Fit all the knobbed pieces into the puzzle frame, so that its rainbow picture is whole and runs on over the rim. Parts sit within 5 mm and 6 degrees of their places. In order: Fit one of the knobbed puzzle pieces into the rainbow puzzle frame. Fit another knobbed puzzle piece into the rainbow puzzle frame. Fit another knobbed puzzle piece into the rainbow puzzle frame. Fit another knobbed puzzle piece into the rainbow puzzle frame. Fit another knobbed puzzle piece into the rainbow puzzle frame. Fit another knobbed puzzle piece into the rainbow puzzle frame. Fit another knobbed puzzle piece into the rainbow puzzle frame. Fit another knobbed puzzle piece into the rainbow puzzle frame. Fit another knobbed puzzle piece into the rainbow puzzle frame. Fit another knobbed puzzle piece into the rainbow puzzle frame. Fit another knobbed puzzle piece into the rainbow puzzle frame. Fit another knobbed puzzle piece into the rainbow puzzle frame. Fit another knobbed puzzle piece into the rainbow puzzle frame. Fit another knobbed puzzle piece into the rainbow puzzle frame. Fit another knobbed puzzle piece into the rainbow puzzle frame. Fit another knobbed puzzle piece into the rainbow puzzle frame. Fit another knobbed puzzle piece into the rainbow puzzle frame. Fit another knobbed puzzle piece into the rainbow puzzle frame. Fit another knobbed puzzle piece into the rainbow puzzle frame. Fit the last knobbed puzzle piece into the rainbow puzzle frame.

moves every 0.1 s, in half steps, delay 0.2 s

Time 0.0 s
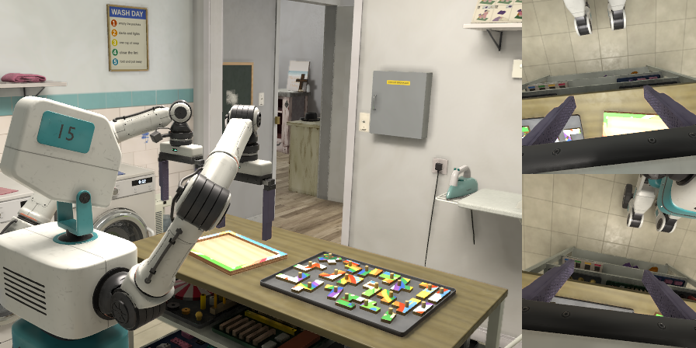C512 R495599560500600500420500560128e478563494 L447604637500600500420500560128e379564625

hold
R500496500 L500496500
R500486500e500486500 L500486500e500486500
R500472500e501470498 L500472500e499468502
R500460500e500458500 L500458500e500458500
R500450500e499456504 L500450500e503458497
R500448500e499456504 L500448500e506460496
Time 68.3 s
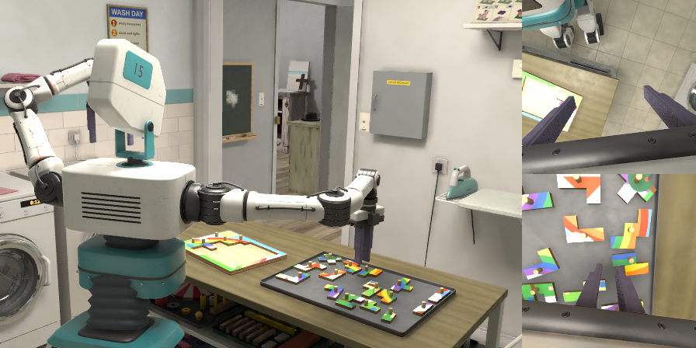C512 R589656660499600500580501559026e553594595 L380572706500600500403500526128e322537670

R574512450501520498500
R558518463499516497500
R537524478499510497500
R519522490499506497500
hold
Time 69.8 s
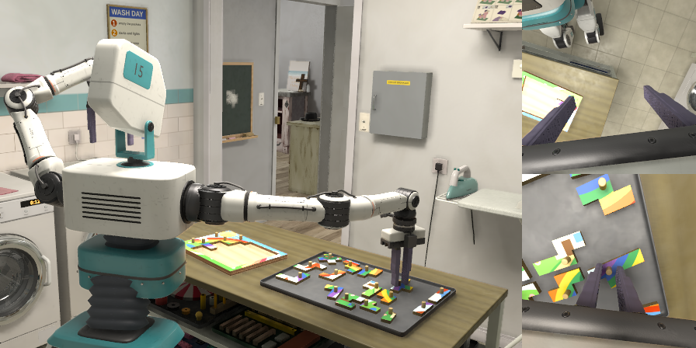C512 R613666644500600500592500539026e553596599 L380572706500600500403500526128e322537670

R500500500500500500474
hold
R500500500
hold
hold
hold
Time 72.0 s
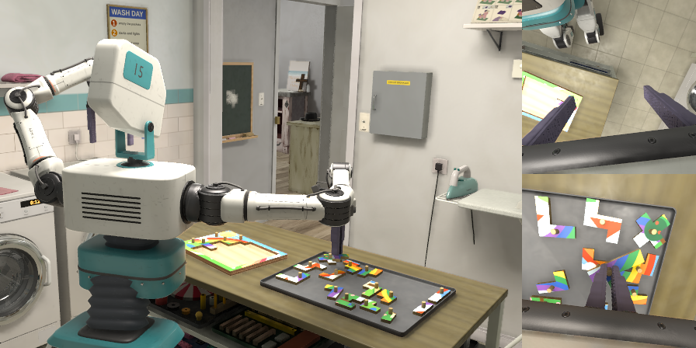C512 R565652672501600500565500576009e553593598 L380572706500600500403500526128e322537670

R410500552499476502500
R410500552500476500500
R412500553502474501500
R412500553501474503500
R410502552499476502500e482496571
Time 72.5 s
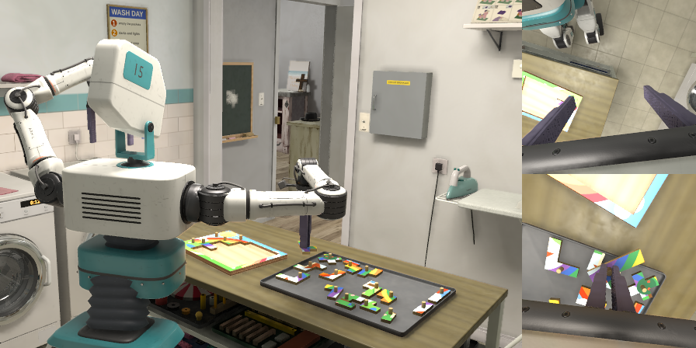C512 R540652686501600500545500589009e552593611 L380572706500600500403500526128e322537670

R410502552500476500500e479494573
R412500553502476501500e475496572
R412500553502476501500e468496573
R410500552502474501500
R410498552500474500500
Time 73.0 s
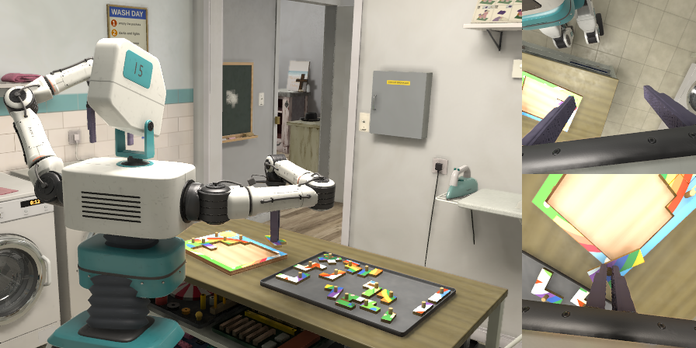C512 R516652701500600499523500597009e547593631 L379572706500600500403500526128e322537670

R409498554500476500500
R410502552502476501500
R413506551502476501500
R423512547502478501500
R434518540502482501500
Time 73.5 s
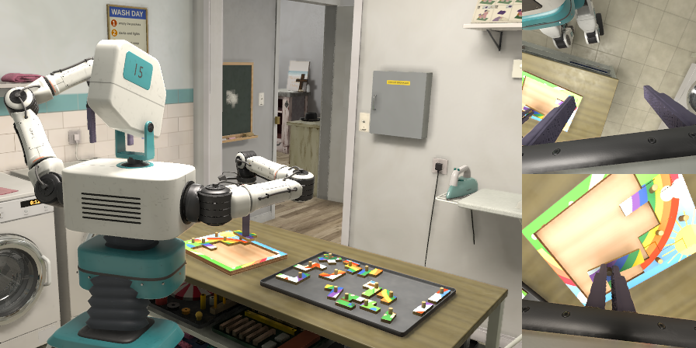C512 R491653715500600499499501600009e534592652 L379572706500600500403500526128e322537670

R455520527502488501500
R474522516500492500500
R489516506
hold
R500500500502500501500
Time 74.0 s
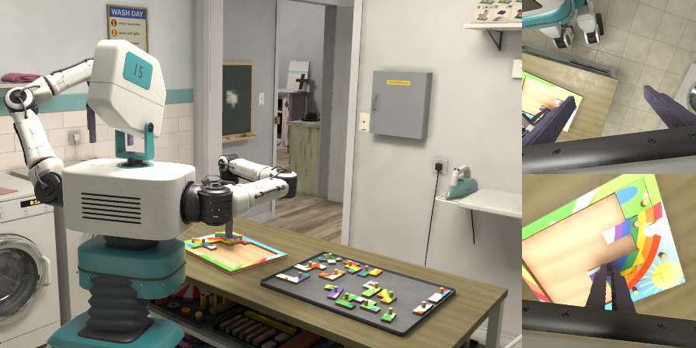C512 R477658723500600499486501599009e522595663 L380572706500600500403500526128e322537670

hold
hold
R503516499
R501532496
R501532496
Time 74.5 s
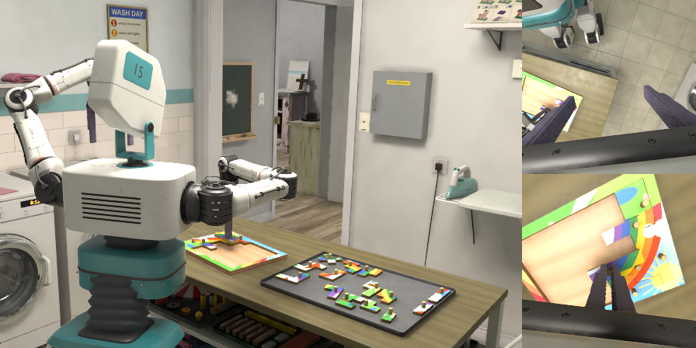C512 R477658723500600500486500599009e522595663 L380572706500600500403500526128e322537670

R501522498
R499516502
R499514504
hold
hold
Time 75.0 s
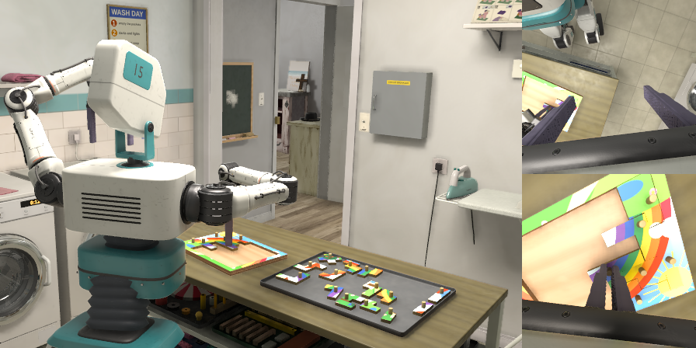C512 R477665723500600500486500599009e523598663 L380572706500600500403500526128e322537670

R500502500500500500517
hold
hold
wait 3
R500496500
R503476499
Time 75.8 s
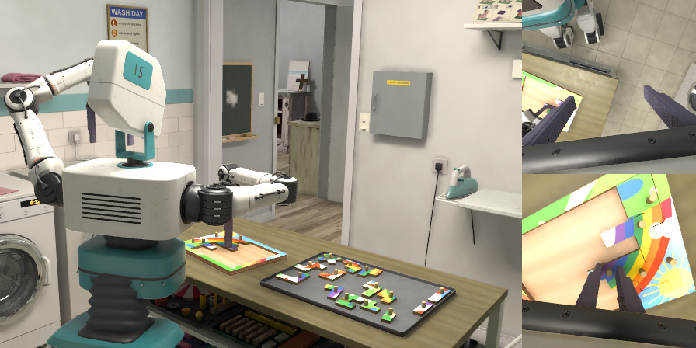C512 R477666723500600500486500599026e522598663 L380572706500600500403500526128e322537670

R507454492500502500500
R528452468500512500500
R551462443500520500500
R566476427499524502500
R569488424497526501500e566490423
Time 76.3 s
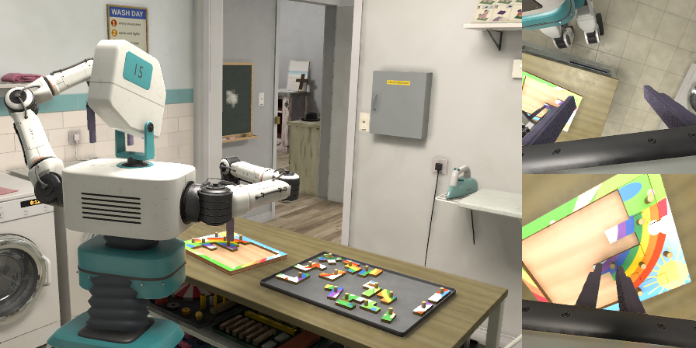C512 R480658720500600500490500599026e526595660 L379572706500600500403500526128e322537670

R568498422498526499500
R568500422498526499500
R570500423498526499500
R569502424498526499500
R567502424497526501500
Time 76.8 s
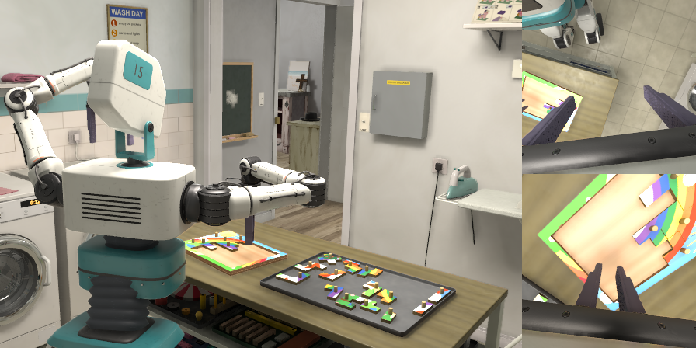C512 R499655699500600501514499599026e543593639 L379572706500600500403500526128e322537670

R568502422497526501500
R570502423498524499500
R569500424500524500500
R567502424500526500500
R567506424498526499500
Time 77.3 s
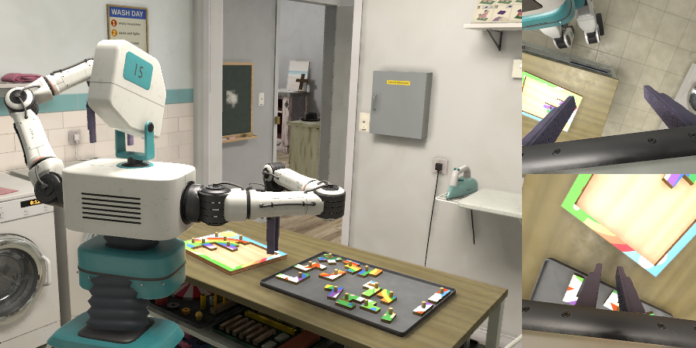C512 R518655678500600500538500593026e552594611 L380572706500600500403500526128e322537670

R562512432498522499500
R551518443498518499500
R535522460498514499500
R520522478498508499500
R510514491
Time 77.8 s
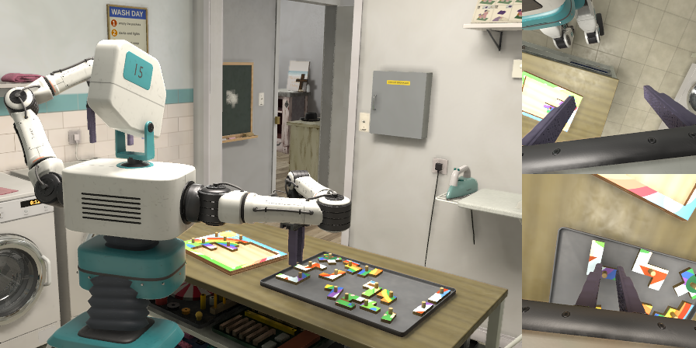C512 R535658659500600500557500582026e551594585 L380572706500600500403500526128e322537670

R503506499
R500502500500500500500
hold
R500502500
R500516500
